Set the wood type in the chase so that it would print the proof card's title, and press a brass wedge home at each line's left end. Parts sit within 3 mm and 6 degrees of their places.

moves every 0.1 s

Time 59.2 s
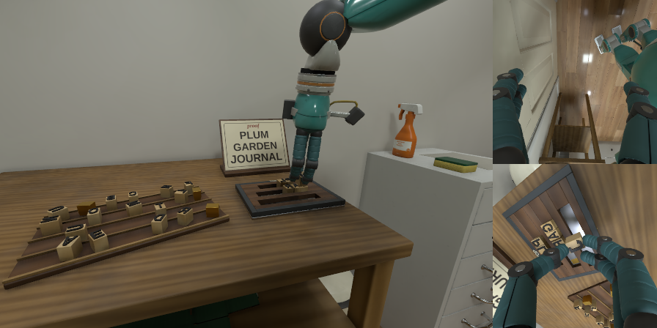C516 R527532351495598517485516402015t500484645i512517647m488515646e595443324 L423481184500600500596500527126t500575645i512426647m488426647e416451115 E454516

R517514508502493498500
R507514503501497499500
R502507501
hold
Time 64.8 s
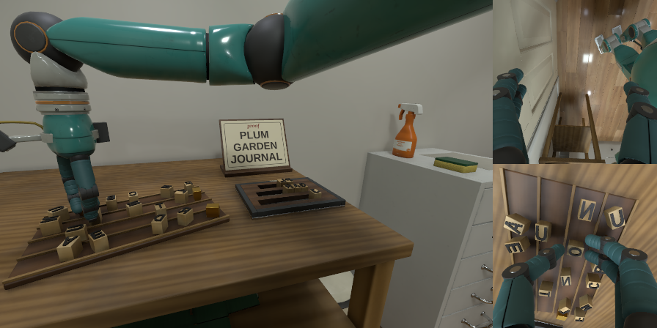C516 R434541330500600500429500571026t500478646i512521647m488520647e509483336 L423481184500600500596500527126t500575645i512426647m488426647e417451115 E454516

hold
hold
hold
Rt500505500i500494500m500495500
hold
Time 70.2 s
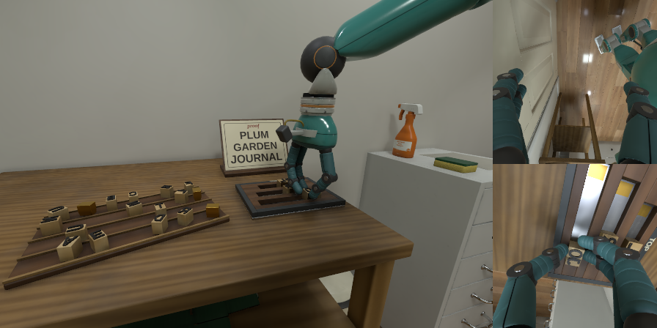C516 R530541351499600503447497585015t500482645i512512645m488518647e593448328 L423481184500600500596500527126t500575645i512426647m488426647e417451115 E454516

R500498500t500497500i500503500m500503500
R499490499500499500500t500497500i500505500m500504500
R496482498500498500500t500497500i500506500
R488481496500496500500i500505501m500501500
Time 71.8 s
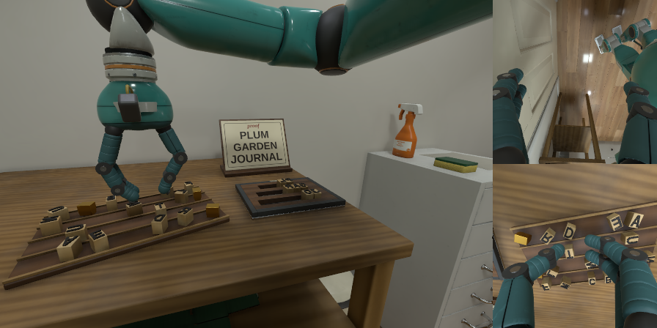C516 R459530325501600500411501454026t500478645i512521646m488521647e534476345 L423481184499600500596501527126t500575645i512426647m488426647e417451115 E454516

R443500478500474500500
R451504482500481500500
R462507486500487501500
R477512492500492501500
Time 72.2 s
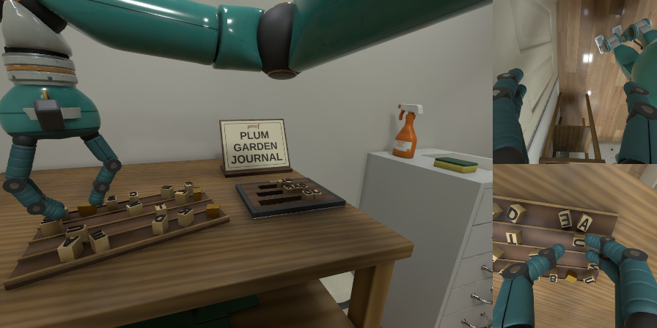C516 R439532318501600500426501432026t500478645i512521646m488521647e512479338 L423481184500600500596500527126t500575645i512426647m488426647e417451115 E454516

R490514496500496501500
R497510499
hold
hold
hold
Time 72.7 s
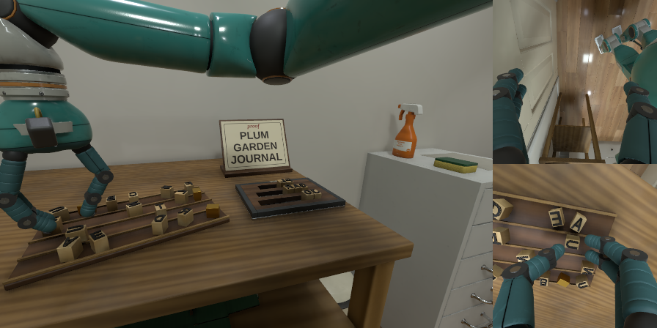C516 R438536317500600500428500431026t500478645i512521646m488521647e509481336 L423481184500600500596500527126t500575645i512426647m488426647e417451115 E454516

R501504500t500498500i500502500m500502499
R501509500499500500500
R501512500
R501511501m500501500
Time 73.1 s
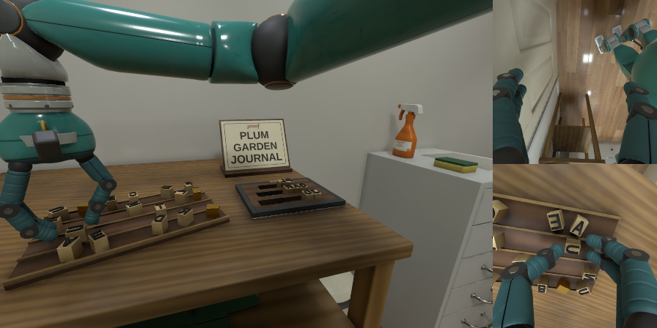C516 R438539317500600499428500431029t500476645i512522646m488523646e510482336 L423481184500600500596500527126t500575645i512426647m488426647e417451115 E454516

R500508501
R500505500
R500503499
R500503500
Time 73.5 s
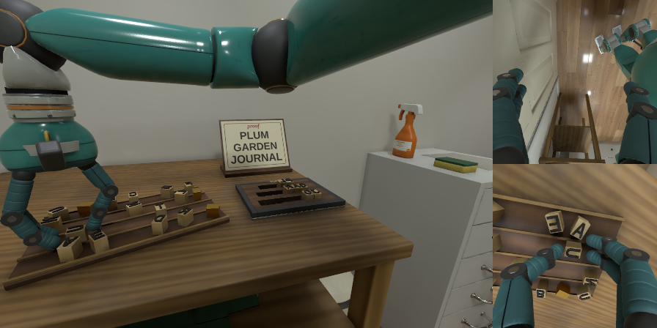C516 R438542317500600499428500431030t500476645i512523646m488523646e510484336 L423481184500600500596500527126t500575645i512426647m488426647e417451115 E454516

hold
hold
hold
Rt500505500i500495500m500496500
hold
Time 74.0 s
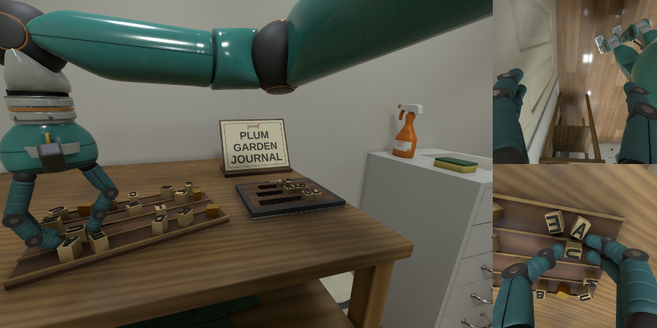C516 R438542317500600499428500431026t500478646i512521646m488522646e510484336 L423481184500600500596500527126t500575645i512426647m488426647e417451115 E454516

Rt500505500m500496500
Rt500505500i500495500m500496500
Rm500496500
Rm500496500
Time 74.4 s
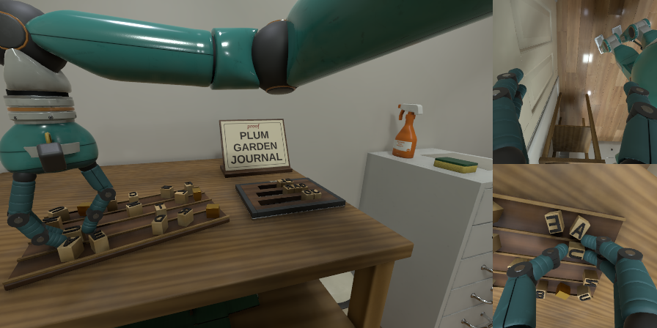C516 R438542317500600499428500431017t500483646i512515647m488518647e510484336 L423481184500600500596500527126t500575645i512426647m488426647e417451115 E454516

Rt500503498i500499499m500498499
Rt500504498i500499499m500498499
Rt500505498i500498499m500496499
Rt500504499
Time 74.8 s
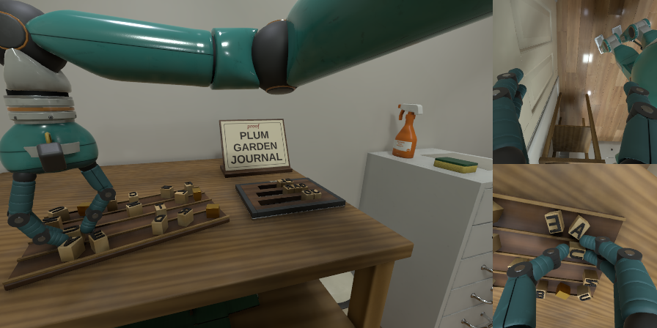C516 R438542317500600499428500431014t500485645i512514646m488518647e510484336 L423481184500600500596500527126t500575645i512426647m488426647e417451115 E454516

R500495500i500498500
R501486500
R505479501500503501500m500495498
R512478504500506500500m500494498
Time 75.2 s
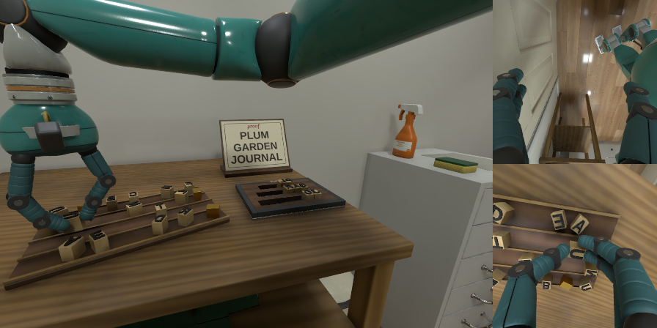C516 R440535318499600499426499433013t500485645i512512646m488518647e511482337 L423481184500600500596500527126t500575645i512426647m488426647e417451115 E454516

R523482509501510500500
R536489514502515500500e535490515
R548495518502522501500
R554498520502528501500
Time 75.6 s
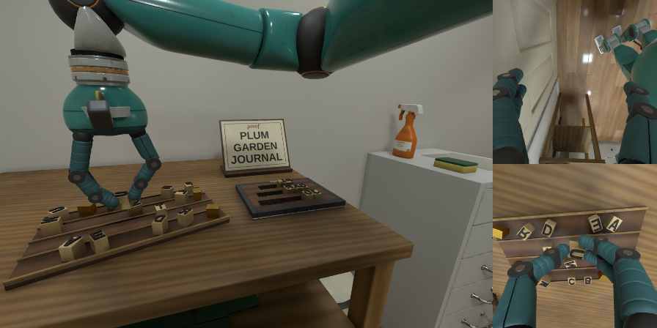C516 R457531324499600503410500455013t500485645i512512646m488518647e526478343 L423481184500600500596500527126t500575645i512426647m488426647e417451115 E454516

R557499521502535502500
R558500522503542503500
R558500522503546504500
R558500521503548505500
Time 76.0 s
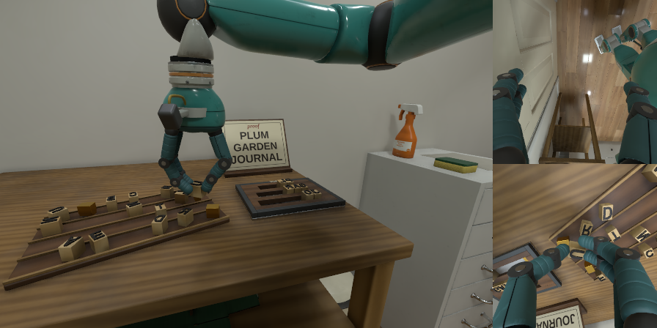C516 R482531334497600509402495517013t500485645i512512646m488518647e553474346 L423481184500600500596500527126t500575645i512426647m488426647e417451115 E454516

R558500521503547505500e562475490
R557501522503543506500e561468483
R557502522502537506500
R557501522502531505500
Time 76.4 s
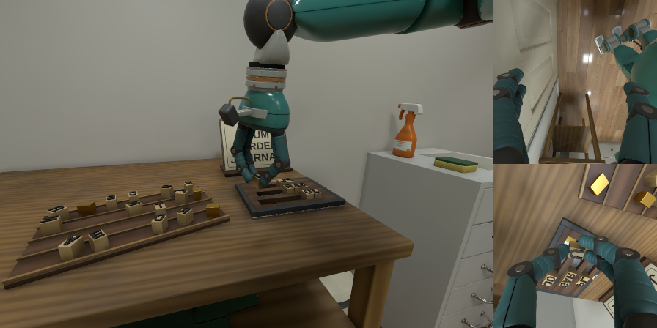C516 R507531343496599516430486570013t500485645i512512646m488518647e580461338 L423481184500600500596500527126t500575645i512426647m488426647e417451115 E454516

R553504519501524503500
R542506516501516503500
R529510511501510502500
R516514506500506501500
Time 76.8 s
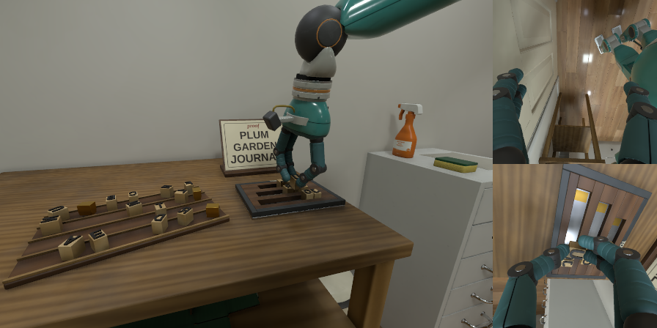C516 R524534349496598518449482584013t500485645i512512646m488518647e593447327 L423481184500600500596500527126t500575645i512426647m488426647e416451115 E454516

R506512503
R501506501
hold
R500500500
hold
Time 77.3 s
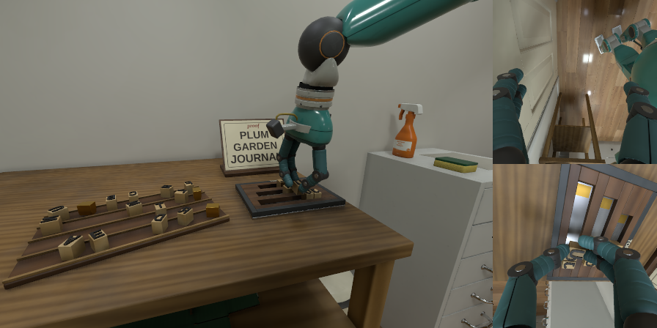C516 R524537350496598518449483584013t500485645i512512646m488518647e593447327 L423481184500600500596500527126t500575645i512426647m488426647e416451115 E454516

R500502500502500501500
R500506499505499503500
R501508498504499503500
R501507498502499502500
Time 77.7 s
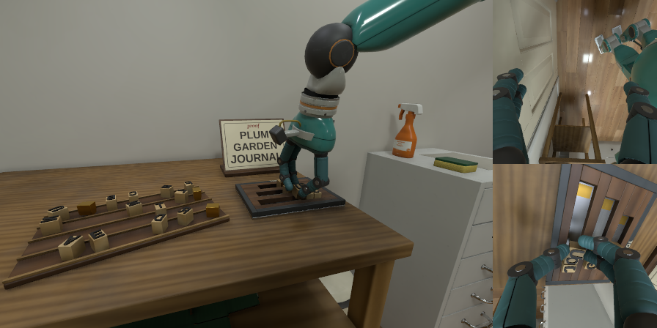C516 R524539349492597523449477583013t500485645i512512646m488518647e594447327 L423481184500600500596500527126t500575645i512426647m488426647e416451115 E454516

R500505498
R500502498
R501501499498500499500
R501501501494500498500
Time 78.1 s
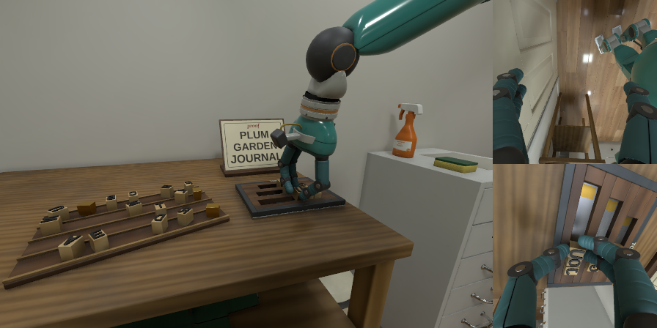C516 R525540349493598521449479583013t500485645i512512646m488518647e594447327 L423481184500600500596500527126t500575645i512426647m488426647e416451115 E454516

R501502503491500497500
R502502503491500497500
R502501503492500498500
R502500503493500498500
